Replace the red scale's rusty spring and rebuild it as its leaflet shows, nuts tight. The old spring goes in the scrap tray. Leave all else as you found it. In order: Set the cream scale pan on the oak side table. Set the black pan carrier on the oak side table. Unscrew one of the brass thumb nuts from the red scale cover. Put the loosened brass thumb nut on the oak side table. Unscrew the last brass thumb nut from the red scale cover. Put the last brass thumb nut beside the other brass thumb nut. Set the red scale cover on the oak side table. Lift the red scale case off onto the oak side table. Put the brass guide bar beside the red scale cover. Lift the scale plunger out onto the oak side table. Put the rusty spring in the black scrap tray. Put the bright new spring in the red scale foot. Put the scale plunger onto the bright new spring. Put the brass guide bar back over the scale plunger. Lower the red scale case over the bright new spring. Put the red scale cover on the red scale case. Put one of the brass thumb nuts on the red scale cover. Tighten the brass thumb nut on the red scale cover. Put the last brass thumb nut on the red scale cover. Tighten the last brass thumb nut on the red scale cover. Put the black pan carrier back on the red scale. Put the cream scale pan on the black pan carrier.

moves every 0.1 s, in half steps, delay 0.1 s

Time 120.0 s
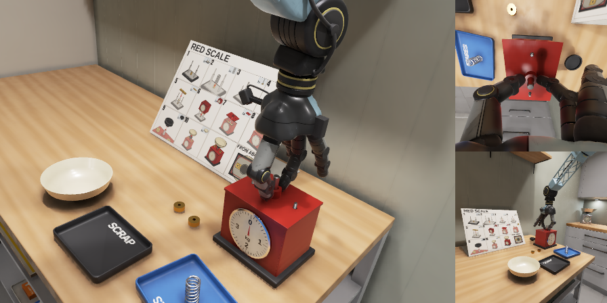C529 R530588387500600500570500571020t500476675i530608670m500520677r470609669e449454337

Ri500499500r500492505
Rr500491504
Ri500494503r500494503
R500492500i500493504r500495502
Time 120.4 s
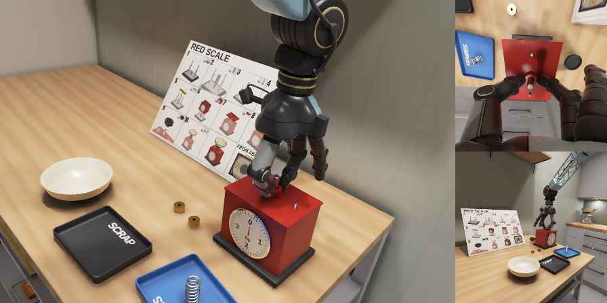C529 R530588387500600500570500571020t500477675i530607670m500520678r470599674e449454337

R500482500
R500466500i500494503
R498448500
R500436500
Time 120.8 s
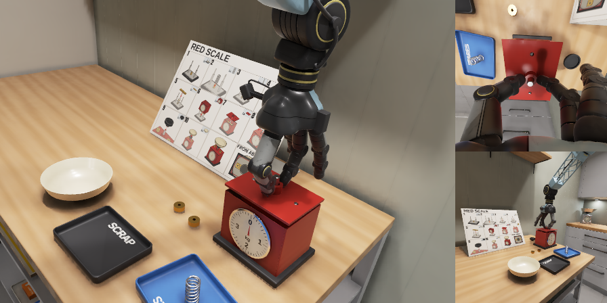C529 R530585387500600500570500571020t500477675i530600674m500520678r470595676e448453336

R500438500i500497501
R500456500
R498480500
hold
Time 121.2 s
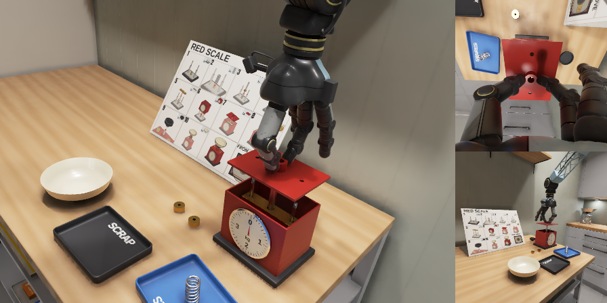C529 R530573387500600500570500571020t500477675i530596676m500520678r470595676e444449334

R500498500
hold
R493496507500498500500
R478496520500494500500
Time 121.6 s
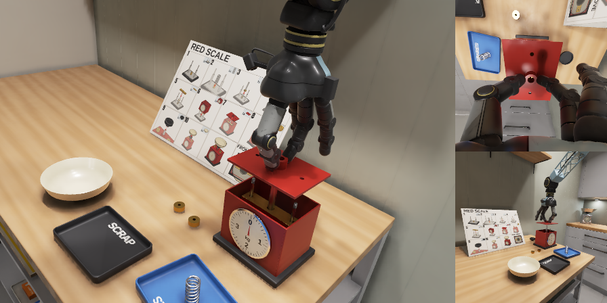C529 R530573387500600500570500572020t500477675i530595676m500520678r470595676e443449334

R458494542500488500500
R436496563500484500500
R421502574500482500500
R416512579500482500500e474492523
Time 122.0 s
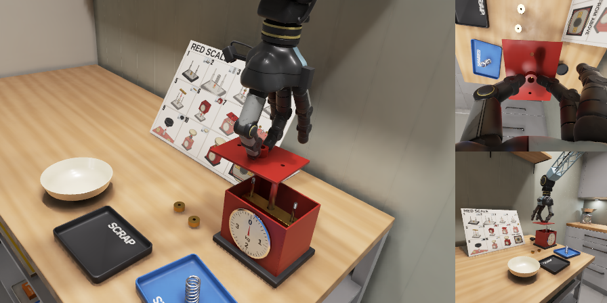C529 R520572397500600500563500577020t500477675i530595676m500520678r470595676e440447336

R417522577500480500500
R421532574502480500500
R421538576502480500500
R421540576500480502500
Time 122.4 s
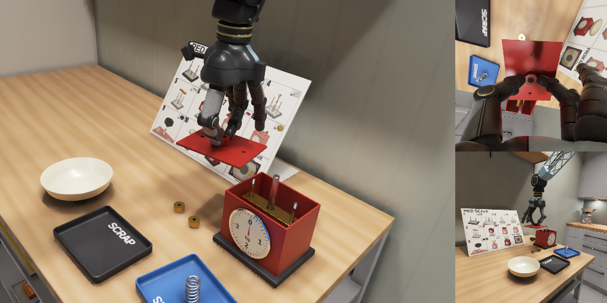C529 R504578413500600500552500585020t500477675i530595676m500520678r470595676e435446342

R421542576500480502500
R421542574500480500500
R421540574502480500500
R419540575502480500500
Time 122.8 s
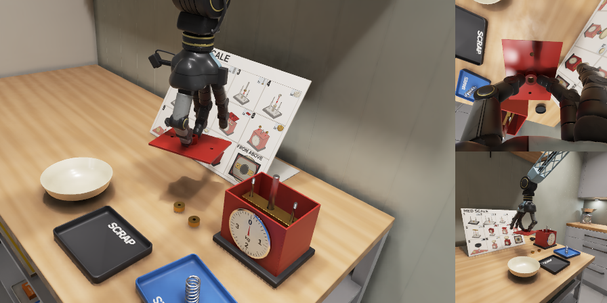C529 R488586428500600500539500592020t500477675i530595676m500520678r470595676e433450351

R421542576502482500500
R421540576500482500500
R421542574500480500500
R423542574502480500500
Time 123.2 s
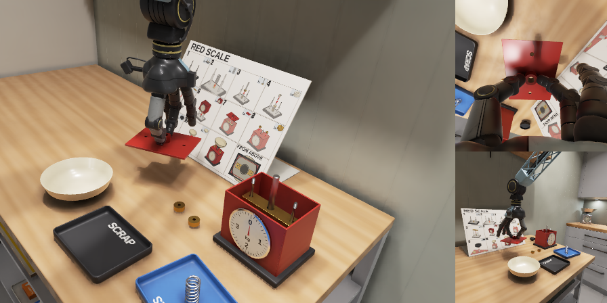C529 R471595444500600500526500596020t500477675i530595676m500520678r470595676e429455361

R421540576502480500500
R421540576502482500500
R421542576500482500500
R421542574500480500500
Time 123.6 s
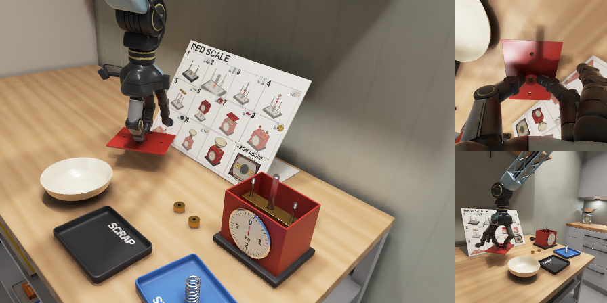C529 R455604460500600500513500599020t500477675i530595676m500520678r470595676e425462373

R427538570502482500500
R438534559502484500500
R458532541502488502500
R478536522
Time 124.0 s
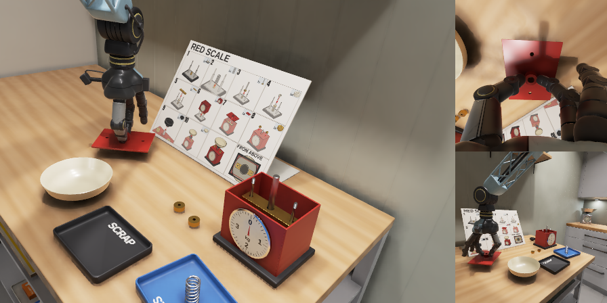C529 R441612473499600500500500600020t500477675i530595676m500520678r470595676e421470384

R493534507
R498526500e509516507
R500516500e506508503
Re504504500
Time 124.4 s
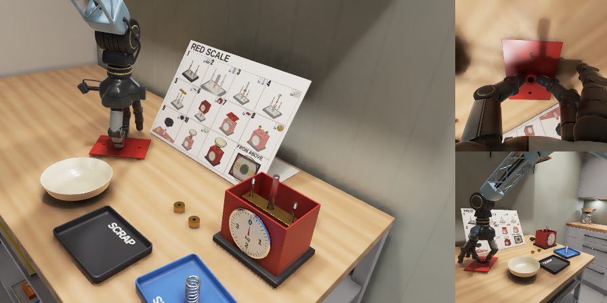C529 R439619475499600500499500600020t500477675i530595676m500520678r470595676e421475387

hold
hold
hold
hold
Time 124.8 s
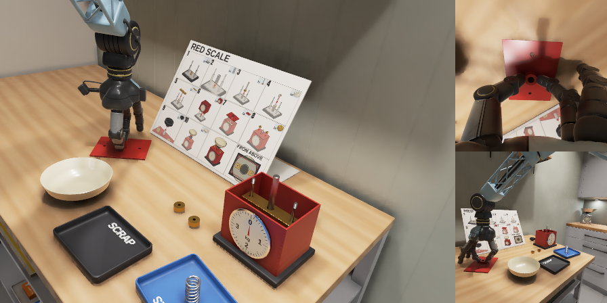C529 R439619475499600501499499600020t500477675i530595676m500520678r470595676e421476387

hold
R500500498
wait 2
Rt500510497i500499500m500483494
Rt500503499i500499500m500494498
Rt500499500i500501500m500501500
Ri500501500
Rt500499500
Rt500499500m500501500
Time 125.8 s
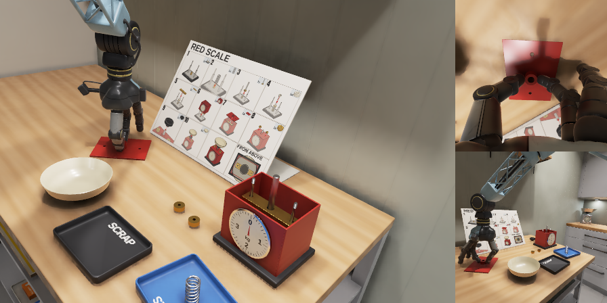C529 R439619475499600501499499600025t500475675i530596676m500523678r470595676e421476387

Rt500497500m500502500
Rt500494500i500509495m500506500r500510495
R500490500t500497500i500512494m500503500r500512494
R502464498t500495500i500517490m500505500r500517491
R507442493t500493500i500518488m500507500r500516490
R520438482500504498500t500490500i500515489m500510500r500516489
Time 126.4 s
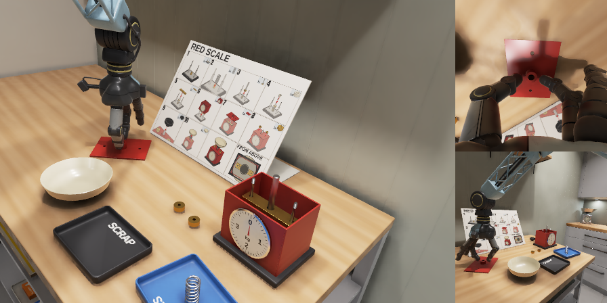C529 R439615474499600501499499600034t500470676i530609669m500528678r470609669e421474386

R537452464500508500500t500488500i500511491m500511500r500512491
R557464444500514500500t500487500i500507495m500512500r500508493
R571468430500518500500t500487500m500512500
R577470426498520500500t500487500i500502498m500512500r500503497
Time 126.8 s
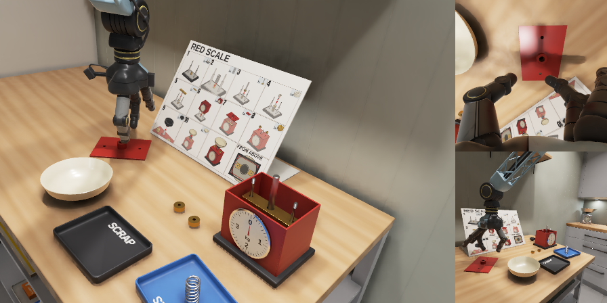C529 R448606466500600501506499600060t500457676i530623658m500541678r470622660e422466379

R577470426498520500500t500487500m500512500r500505496
R579470424500520500500t500487500m500512500
R579470424500520500500t500487500m500512500r500503497
R579470424500520500500t500487500m500512500
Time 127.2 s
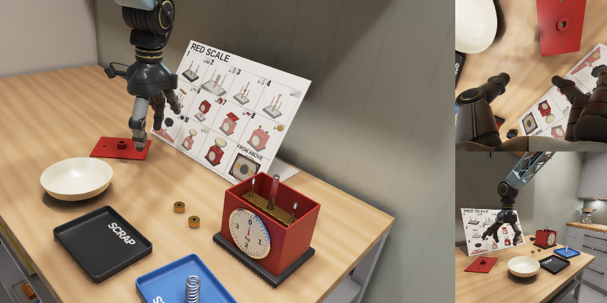C529 R464599450500600502520498598088t500443676i530624657m500555678r470625657e427459368

R579470426498518500500t500487500i500501500m500512500
R579470424498518500500t500488500m500512500e525478451
R579470424498520500500t500490500m500509500e523480451
R579470424500520500500t500494500
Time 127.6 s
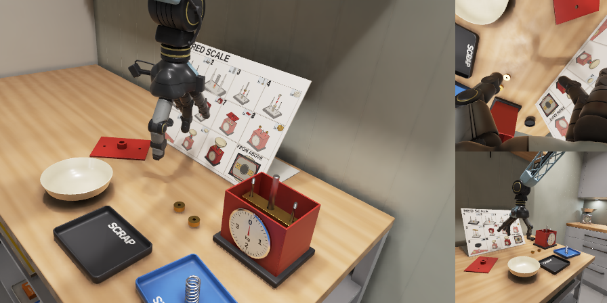C529 R480593435500600501533499594117t500429676i530625656m500569679r470625657e431453358

R577470426500520500500
R577470426500520500500
R577470426500520500500
R579472424498518498500
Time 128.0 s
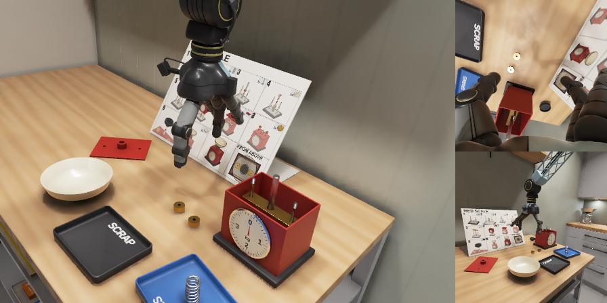C529 R497587420500600502547498588124t500425676i530625657m500572679r470625657e435450348

R579472424498520498500
R579470426500520500500
R579468426500520500500
R579470424500518500500
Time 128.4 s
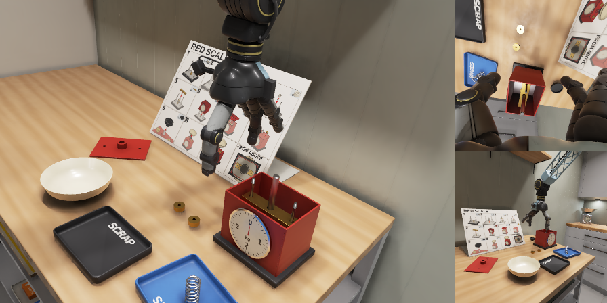C529 R513581404501600502559498581124t500425676i530625657m500572679r470625657e438448341

R573472430500518498500
R566478435500516500500
R551488449500514500500
R531510469
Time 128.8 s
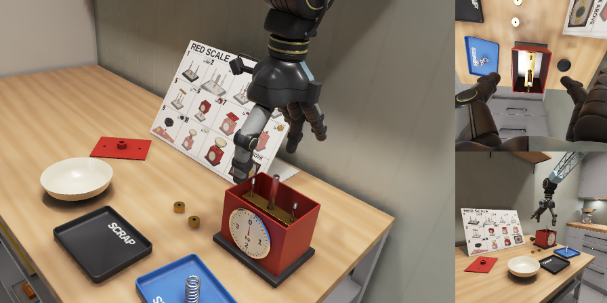C529 R529576389501600502569498572124t500425676i530625657m500572679r470625657e443449334

R513530489
R504548498
R502550500
R500530500
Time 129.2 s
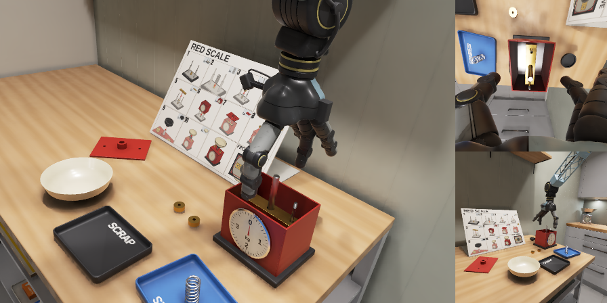C529 R530583387501600502570498572124t500425676i530625657m500572679r470625657e446451334

R498510500500502498500
hold
hold
R500522500
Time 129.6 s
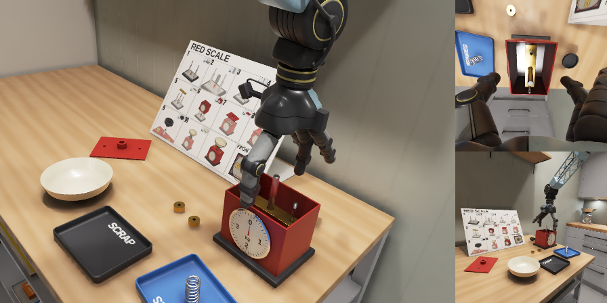C529 R530585387502600501570498571124t500425676i530625657m500572679r470625657e447452335

R498544500
R498558500
R500550502t500504500
R500536500t500507500m500496500e518518502
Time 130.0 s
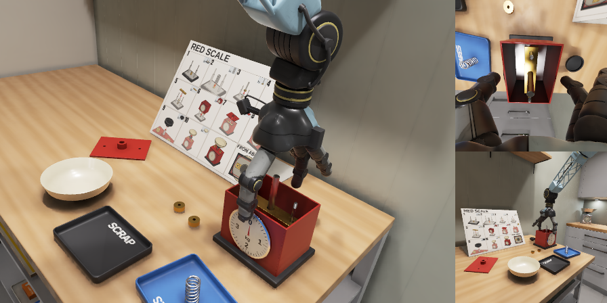C529 R530594387501600501570498571124t500425676i530625657m500572679r470625657e450455337

R500524500t500510500m500493500
R500512498t500510500m500490500
R500504500500498500500t500496500m500489500
Rt500496500m500501500
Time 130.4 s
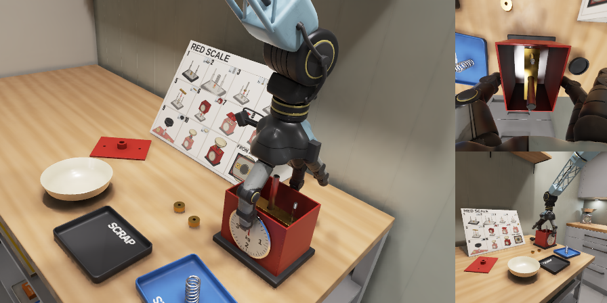C529 R530598387501600501570498571109t500432676i530625657m500565679r470625657e452458337

Rt500501501i500498501m500496501r500498502
Rt500515501i500495504m500481500r500493506
Rt500524500i500493506m500467497r500493506
R500498500t500522500i500492506m500469497r500492506
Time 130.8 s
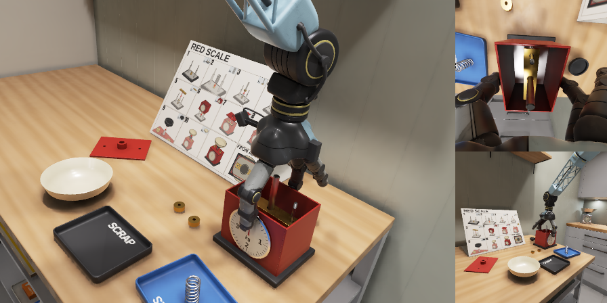C529 R530598387501600501570498572105t500432677i530622659m500560679r470621660e452458337

R500488500t500523499i500492506m500468496r500492506
R500474500i500492506r500492506
R500452500i500492505r500492505
R500432500i500492505r500492505
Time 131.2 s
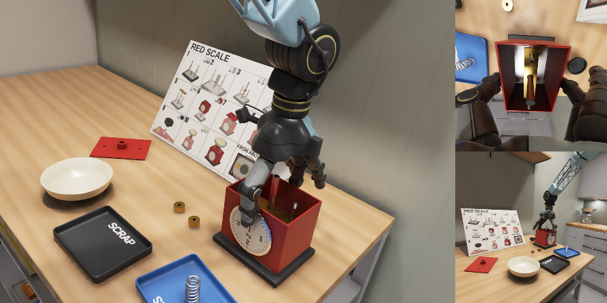C529 R530594387501600501570498572103t500434676i530611667m500560679r470611668e451456336

R500418500i500492505m500467496r500492505
R498412498i500492505r500492505
R500410500i500492505r500492505
R500412500i500493504r500494503
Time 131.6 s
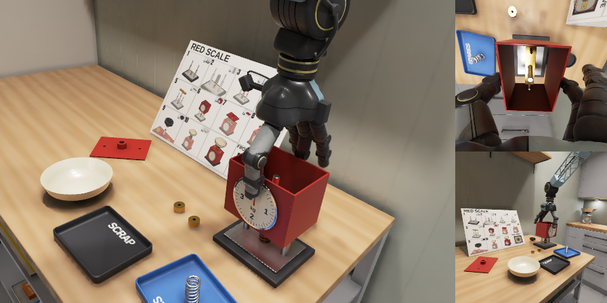C529 R530579387502600502570498572103t500434676i530603673m500560679r470603673e446451334

R500414500
R500414500
R500422500t500521500m500467497r500497501
R500436502
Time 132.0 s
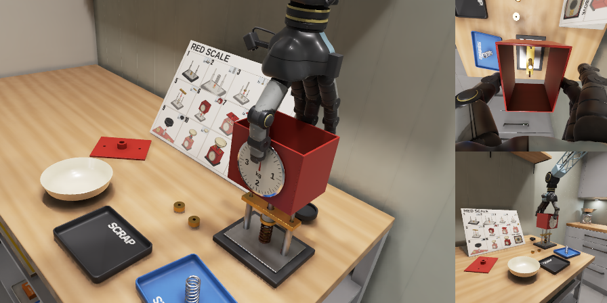C529 R530562387502600502570498572103t500434676i530598676m500561679r470598675e440445331

R500464500
hold
hold
hold
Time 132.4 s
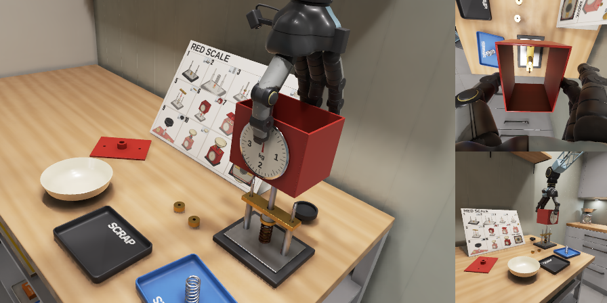C529 R530556387501600501570498572104t500434676i530598676m500561679r470595676e438443330

R474496521
R448494544
R424494566
R415502573
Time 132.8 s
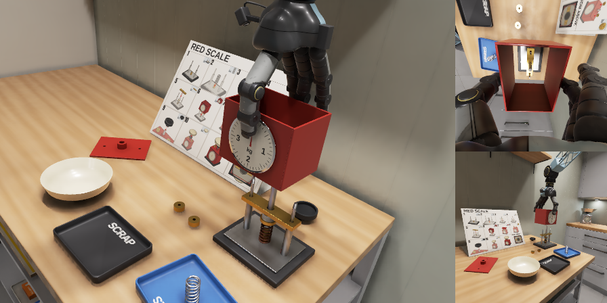C529 R522556395501600501570498572104t500434676i530597676m500561679r470595676e433441332

R415520575
R417536573
R421552568
R426562564
